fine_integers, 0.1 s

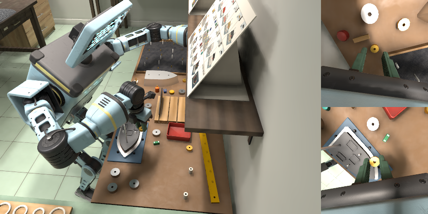R 492 -118 119, 4 17 -98, 98 -18 1, 22. L 570 503 60, 0 -1 -100, -98 20 0, 36. Base. Camera 865 -768 862, -31 70 -65, 92 39 -1
49206,-11835,11950,-23284,-19366,-2099,2249,56952,50286,5970,19793,-24301,172,3622,0,0,0

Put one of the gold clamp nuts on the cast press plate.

45650,-10473,9737,-20025,-21833,-2272,31,56969,50286,5959,19795,-24302,160,3622,1,13,1
